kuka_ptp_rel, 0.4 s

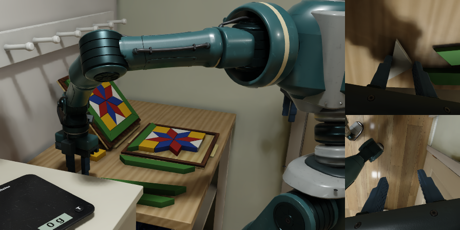R joints 20 53 -37 135 57 -105 -4, 301 -229 110, 0 1 -100, 88 -47 0, 52. L joints 87 79 -122 88 91 -55 -49, 374 510 30, 0 0 -100, -85 -53 0, 37. Torso joints 389. Base. Camera -564 813 567, 79 -51 -35, -53 -85 4

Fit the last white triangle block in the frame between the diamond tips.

R: PTP_REL {A1 0.02, A2 -0.01, A3 0.00, A4 -0.05, A5 0.02, A6 0.00, A7 -0.03}
L: PTP_REL {A1 2.72, A2 1.48, A3 2.34, A4 6.25, A5 -3.41, A6 -5.06, A7 13.72}
L: GRIP(33.1)
